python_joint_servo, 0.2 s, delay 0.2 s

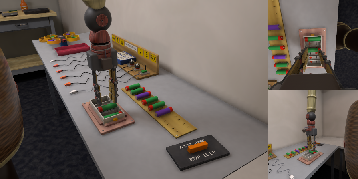R joints 15 32 42 99 0 6 88, 456 -114 78, 0 0 -100, -98 22 0, 40. Torso joints 404. Camera 96 -689 463, 58 67 -47, 75 -66 -3
arm.servo_j([0.263, 0.564, 0.739, 1.721, 0.003, 0.113, 1.529])
arm.gripper.move(0.040)
torso.move(0.404)

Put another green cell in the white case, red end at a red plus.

arm.servo_j([0.263, 0.623, 0.752, 1.677, 0.003, 0.086, 1.529])
